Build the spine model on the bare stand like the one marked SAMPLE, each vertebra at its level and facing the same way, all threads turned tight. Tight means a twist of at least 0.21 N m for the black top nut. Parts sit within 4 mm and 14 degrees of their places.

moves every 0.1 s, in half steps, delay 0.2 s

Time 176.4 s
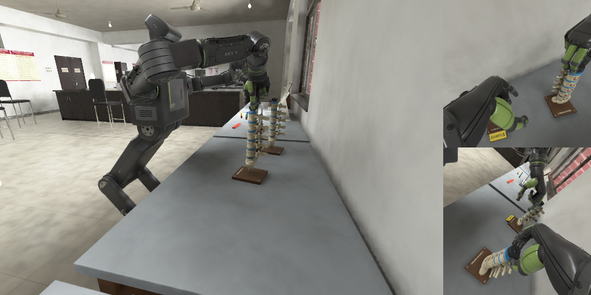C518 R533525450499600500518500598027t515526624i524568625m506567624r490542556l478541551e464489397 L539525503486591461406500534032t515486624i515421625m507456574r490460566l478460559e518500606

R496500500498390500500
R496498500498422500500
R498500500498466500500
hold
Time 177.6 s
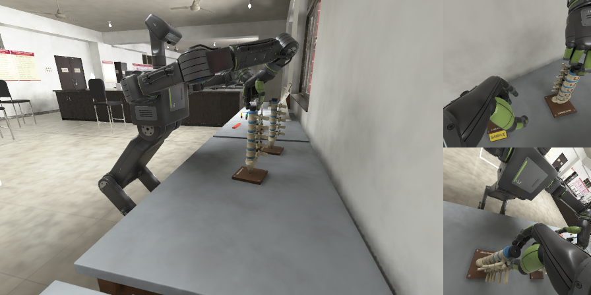C518 R533525451499600500432500573026t515528624i524568625m506568625r490540566l479539559e484491415 L539525504486591461406500534032t515486624i515421625m507456574r490460566l478460559e517500606

R496498498502602498500i498490498m500493498r500500497l501501497e432496424
R496496498502608500500t502513497i498492498m500495499r500500497
R498496500502610500500t503515496i498491498l500500498
R498498502502608500500t504517495m500493498r500500497l500500498e423480452
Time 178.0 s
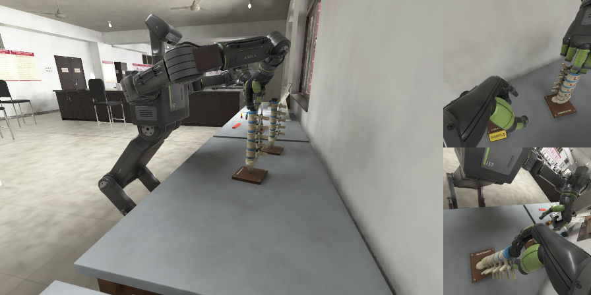C518 R533526450500600499476501597022t514529624i524567625m506565624r490540562l479540556e473490404 L539525503486591461406500534032t515486624i515421625m507456574r490460566l478460559e517500606

R498498502502604500500i499490497m500493497l500500498
R498498504502598500500t503513496i499493498m500496498r500501497l500501498e440456482
R496498504500594500500l500501498
R496498504500590500500t503515496i499492498
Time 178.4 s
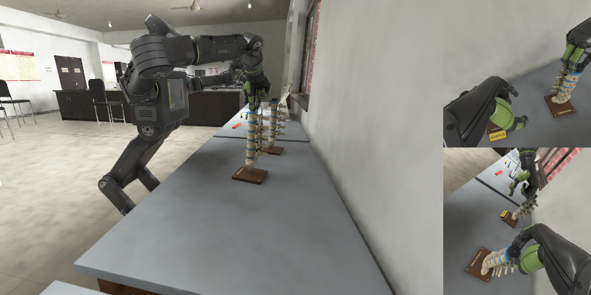C518 R532526450500600499552501585022t514529624i524567625m506565625r490540559l479540554e457486394 L539525503486591461406500534032t515486624i515421625m507456574r490460566l478460559e517500606

R496498504500588500500t504517495i499491498m500494498r499501499e482442520
R496498504500590500500t504519494i499490497m500493498l500501499
R496498504500590500500i498490497r499501499
R496500504500596500500r500502499e528436557
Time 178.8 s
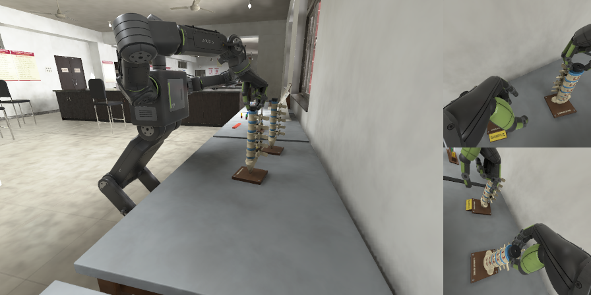C518 R532526450500600500594500534022t514529624i524566625m506565624r490541557l479541552e449475395 L539525503486591461406500534032t515486624i515421625m507456574r490460566l478460559e518500606

R498500504500604502500t505518494
R498500504498608502500e553440591
R500500502498610502500
R500500502498610502500e562466600
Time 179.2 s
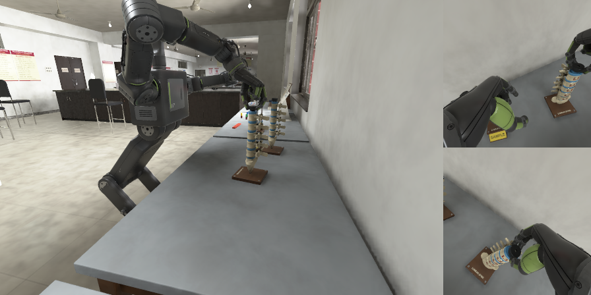C518 R532525450500600501594500465022t514529624i524567625m506565625r490543556l478542551e454462406 L539525503486591461406500534032t515486624i515421625m507456574r490460566l478460559e518500606

R500500502498610502500
R500500500498610502500
R500500500500610502500
R500500500500588502500
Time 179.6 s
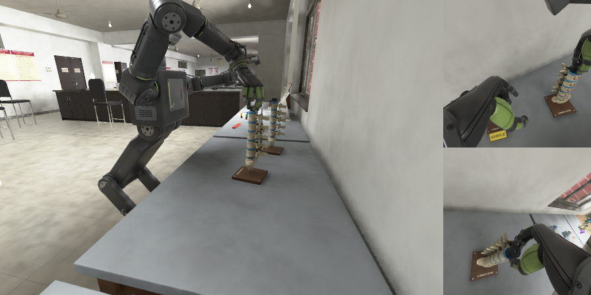C518 R532525451500600500541500409022t514529624i524566625m506565625r490543556l478542551e466454425 L539525504486591461406500534032t515486624i515421625m507456574r490460566l478460559e518500606

R498500498498544502500t505519494
R498500498
R498500498500502500500
hold
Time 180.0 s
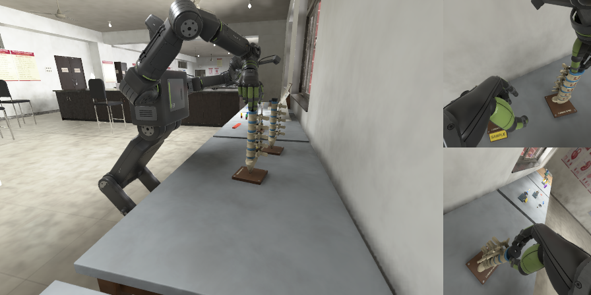C518 R532525451500600499483500401022t514529624i524566625m506564625r490543556l478542551e475457435 L539525504486591461406500534032t515486624i515421625m507456574r490460566l478460559e518500606

hold
R498498498500500500500
hold
hold
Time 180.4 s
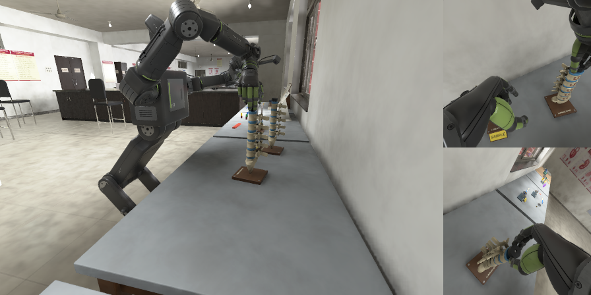C518 R532525451501600499483499402022t515528624i524566625m506564625r490543556l478542551e475457435 L539525504486591461406500534032t515486624i515421625m507456574r490460566l478460559e518500606

hold
R500500498500496502500t503512497i499494499m500497499
R500500498500486502500t501502500i500499500m500499500
R500500498500450502500t500498500i500502500m500502500
R500500498500412502500t500498500i500503500m500503500e461490448
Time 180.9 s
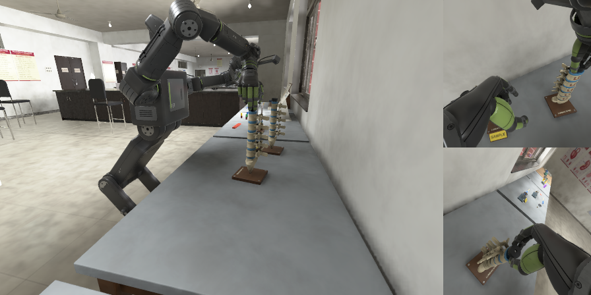C518 R532525451501600499485499401022t515528624i524566625m506564625r490543556l478542551e475456435 L539525504486591461406500534032t515486624i515421625m507456574r490460566l478460559e518500606

R498500498500392502500i500502500
R496498500500388500500i500501500
R496496500500390500500i500499500e443520411
R496496500500390500500
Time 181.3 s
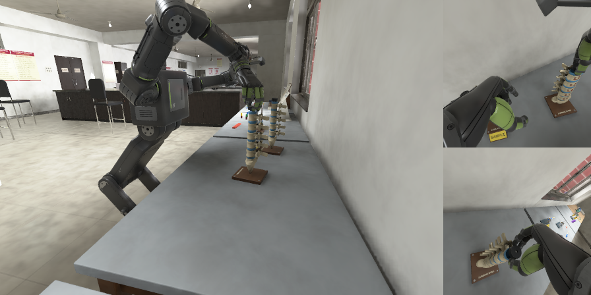C518 R532526451500600500546500411028t515525624i524569625m506567625r490543556l478542551e467455425 L539525504485591461406500534032t515486624i515421625m507456574r490460566l478460559e518500606

R498496500500390500500e445548411
R498496500500392498500
R498498500500400498500m500499500
R500498500500408500500
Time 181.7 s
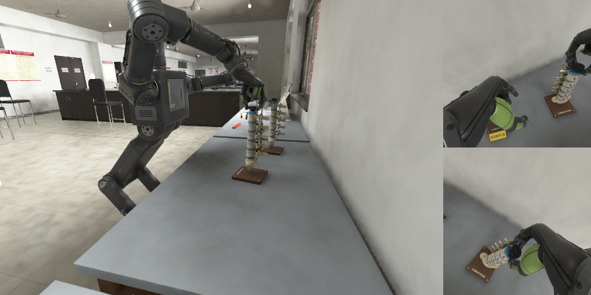C518 R532525451499600499596501473027t515526624i524569625m506568625r490543556l478542551e455462406 L539525503486591461406500534032t515486624i515421625m507456574r490460566l478460559e518500606

R502496500500412500500
R502496500500412498500
R500498500500412498500
R500498500500408500500
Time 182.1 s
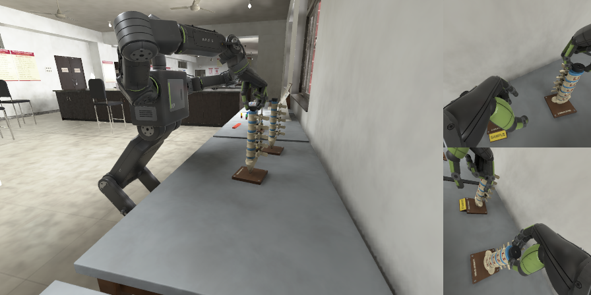C518 R532525451499600499592501540027t515525624i524568625m506567625r490543556l478542551e450475395 L539525503486591461406500534032t515486624i515421625m507456574r490460566l478460559e518500606

R500498500500406500500t499501500e547536511
R500498500500400498500t499500500m500501500r500499501l500500501
R500498502500392498500
R498500502498390500500r500500501e584520556
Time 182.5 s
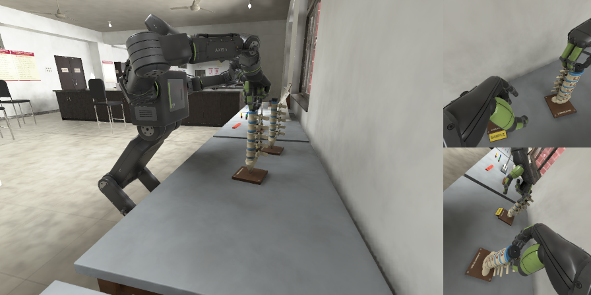C518 R533525450499600500546501589027t515525624i524568625m506567625r490543556l478542551e457486394 L539525503486591461406500534032t515486624i515421625m507456574r490460566l478460559e517500606

R498500502498390500500
R496498502500390498500e578504576
R496500500498392498500
R496498500498420500500
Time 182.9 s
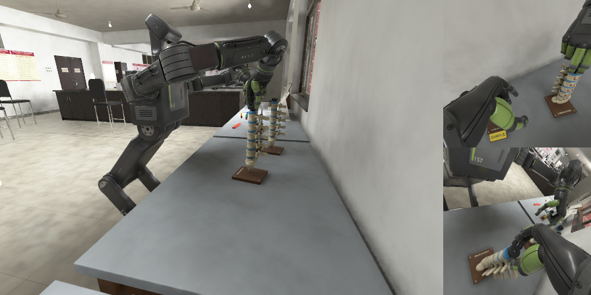C518 R533526451500600500468500595028t514525624i524569625m506568625r490543557l478542552e473490404 L539525503486591461406500534032t515486624i515421625m507456574r490460566l478460559e518500606

R498498500498464500500
R498498496
hold
hold
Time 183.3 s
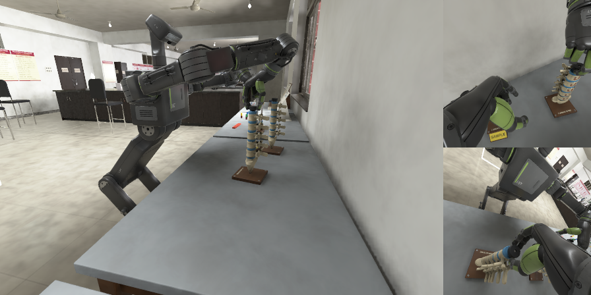C518 R533525451500600500429500571028t514525624i524569625m506568625r490543557l478542552e484491416 L539525504486591461406500534032t515486624i515421625m507456574r490460566l478460559e517500606

hold
R498500500500502500500t501504500m501496500r500497509l501497508
R498500500500504500500i499500500
R498498500500510500500t501504500i499500500
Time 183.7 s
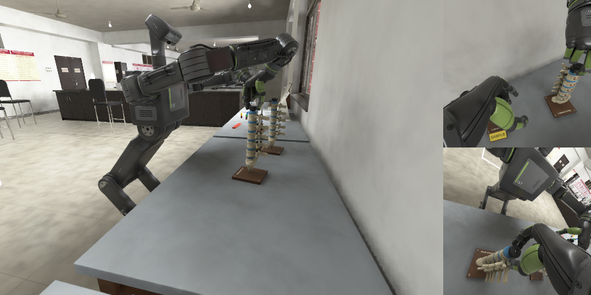C518 R533525451500600500430500571028t514525624i524569625m506568625r490543557l478542552e484491416 L539525504486591461406500534032t515486624i515421625m507456574r490460566l478460559e517500606

R498498498500522500500t501500500i500499500m499500500e491496487
R498498498500550500500t501510497i500494498m499495498r500501499l500500499
R496498498500576500500t502521493i499489497m499490496r500500497l501500497
R496498498502590500500t503527490i498486496m500486494e439496434
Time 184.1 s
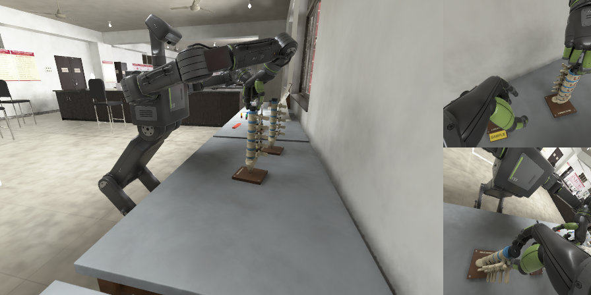C518 R533526451500600499439500579025t515528624i523569625m506567625r490540566l479539560e483491414 L539525504486591461406500534032t515486624i515421625m507456574r490460566l478460559e517500606

R496496498502592500500m500488495r500500497l501501497
R496496500502592500500i498486497r500500497
R496496502500594500500i498486496l500500498e431484453
R496496502500594500500r500500497l500500498
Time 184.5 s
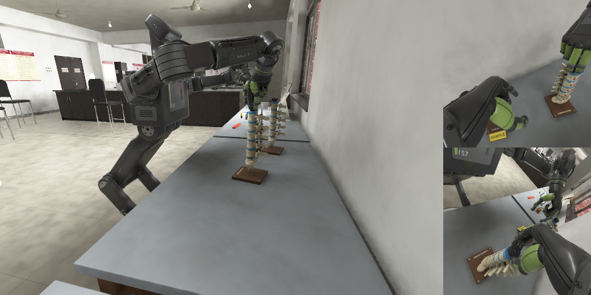C518 R533526450499600499499501600020t513530623i524567625m506564624r490540562l479540556e470490401 L539525503486591461406500534032t515486624i515421625m507456574r490460566l478460559e517500606

R496496502502594498500l500500498e439468474
R496496504502590498500
R496496504500588500500t506526490r500501498l500501498
R496496504500588500500
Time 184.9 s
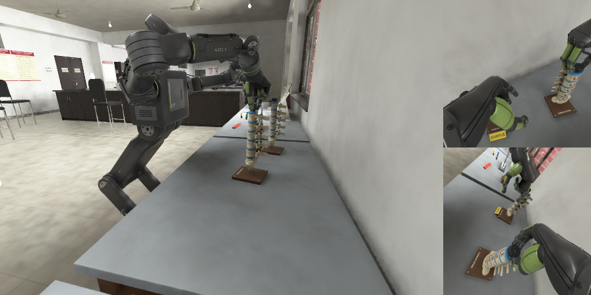C518 R533526450500600499563501578020t513530624i524566625m506564624r490540559l479540554e456485393 L539525503486591461406500534032t515486624i515421625m507456574r490460566l478460559e517500606

R495496507500588500500e484442520
R495498507500590500500r500501498l500501499
R497498506500592500500
R497498506498594500500e528438557
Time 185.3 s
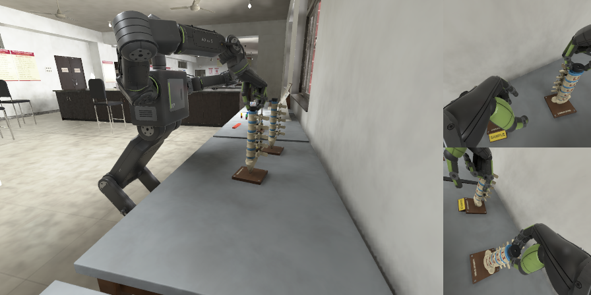C518 R532526450499600500597501524020t513530624i524567625m506564624r490541558l479541552e450475395 L539525503486591461406500534032t515486624i515421625m507456574r490460566l478460559e518500606

R497498506498594500500t507526490r499501499l500500499
R499498506498594500500
R500498504498592500500e550456579
R500498504498562500500
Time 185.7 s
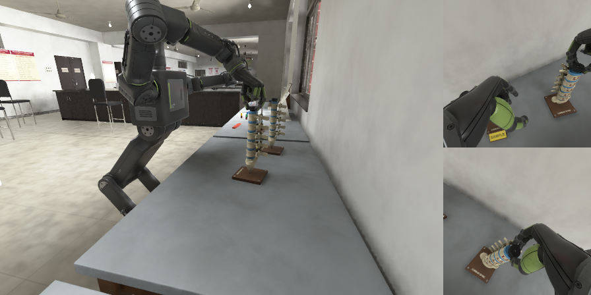C518 R532526450500600500590500457020t513530623i524567625m506564624r490542556l478542551e454463405 L539525503486591461406500534032t515486624i515421625m507456574r490460566l478460559e518500606

R500498504498526500500
hold
hold
R500498502500512502500
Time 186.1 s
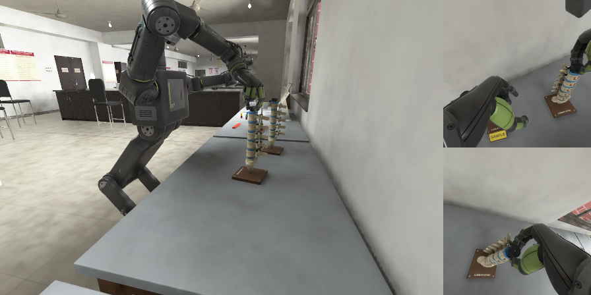C518 R532525450500600500569499427020t513530624i524567625m506564624r490542556l478541551e461457416 L539525503486591461406500534032t515486624i515421625m507456574r490460566l478460559e518500606

R500498500500526502500
R502498500500546500500
R502500502498564500500e536490557
R502500500498574502500
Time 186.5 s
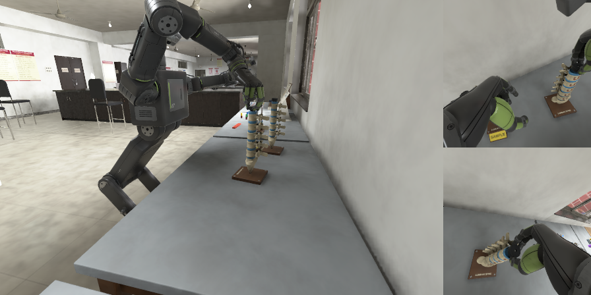C518 R532525450500600500559500419020t514530624i524567625m506564624r490542556l478541551e463457418 L539525503486591461406500534032t515486624i515421625m507456574r490460566l478460559e518500606

R502498500500576502500
R500498498500578500500t510526490r500501500
R498500498500572500500e535508547
R496498498498546502500t515526490
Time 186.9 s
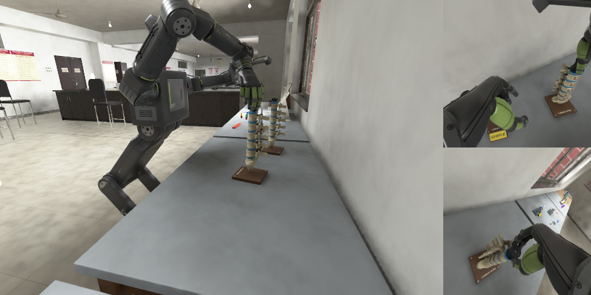C518 R532525451500600500510500401020t509530623i524565625m507565624r490542556l478541551e471456429 L539525504486591461406500534032t515486624i515421625m507456574r490460566l478460559e518500606

hold
R498498498500504502500
Rt516527490m499488495
hold
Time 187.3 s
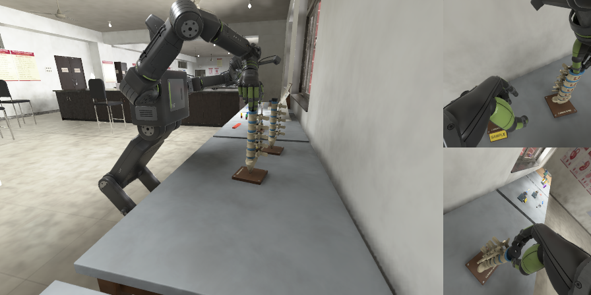C518 R532525451500600499484499401020t509530623i524565625m507565624r490543556l478541551e475457435 L539525504486591461406500534032t515486624i515421625m507456574r490460566l478460559e518500606

R498498498500500500500
Rt516527489
hold
hold
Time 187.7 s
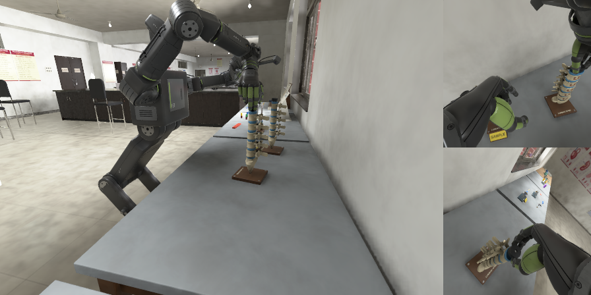C518 R532525451500600500484500401020t510530623i524565625m506564624r490543556l478541551e475457435 L539525504486591461406500534032t515486624i515421625m507456574r490460566l478460559e518500606

Rt517527489
Rt511517495i498492498m499493498
Rt501503500i500498500m500499500
Rt498498500i500501500m500502500
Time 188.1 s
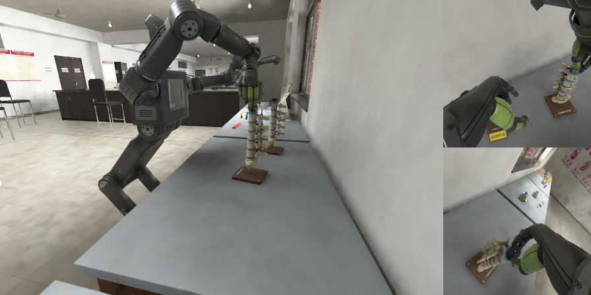C518 R532525451500600500484500401020t512530624i524566625m506564624r490543556l478541551e475457435 L539525504486591461406500534032t515486624i515421625m507456574r490460566l478460559e518500606

Rt499496500i500503500m501504500
Rt501491500i500508500m500508500r500499501l500499501
Rt504479500i500519500m500520500r500499502
Rt504482500i499515500m500516500r500498506l501498505
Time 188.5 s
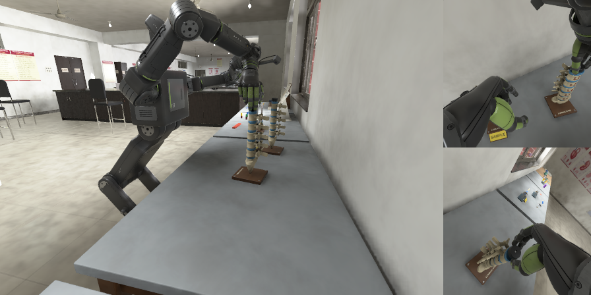C518 R532525451500600500483500401026t510526624i524568625m506567625r490543556l478541551e475457435 L539525504486591461406500534032t515486624i515421625m507456574r490460566l478460559e518500606

Rt503489500r500499504l501499504
Rt502498500r500497504
Rr500498503l500501503
Rr500499503l500500503
